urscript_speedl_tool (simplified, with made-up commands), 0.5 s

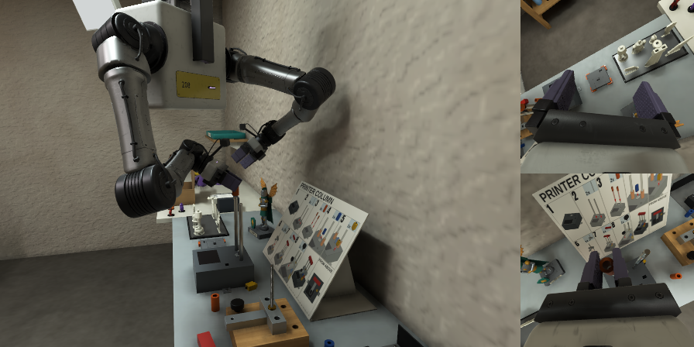R -79 217 998, 84 53 -7, -8 0 -100, 20. L -79 182 1271, -76 64 -5, 25 37 89, 94. Camera 505, 0 18 98, 100 0 0

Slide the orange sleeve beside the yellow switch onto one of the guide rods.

right: speedl(in_tool([-0.013, -0.001, 0.007, 0.00, 0.00, 0.00]), a=5)
right: rq_move(254)
left: speedl(in_tool([0.000, 0.000, 0.000, 0.00, 0.00, 0.00]), a=5)
left: rq_move(0)
